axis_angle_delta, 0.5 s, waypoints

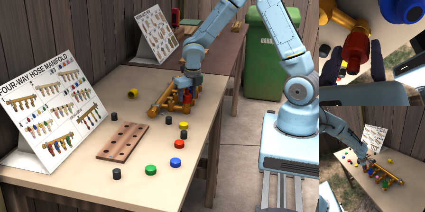R 476 18 72, 1 0 -100, -65 -76 -1, 47. Camera 204 1311 662, 27 -86 -44, -95 -30 0

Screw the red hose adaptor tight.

position: 1.2 -0.2 -0.1; rotation: 0.00 0.00 1.00 30.2; gripper: 2.9
